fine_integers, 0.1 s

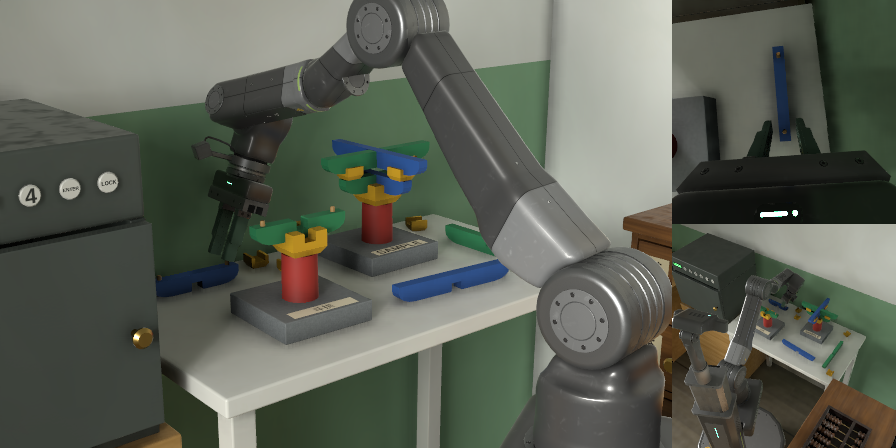R 692 -189 834, 18 33 -93, 88 -48 0, 33. Base. Camera -103 1054 1310, 41 -87 -28, -90 -43 -1
69242,-18942,83400,-24978,-14875,-4872,3298,0,0,0

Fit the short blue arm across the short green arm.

69652,-18197,81423,-24977,-14876,-4879,3298,-11,8,0
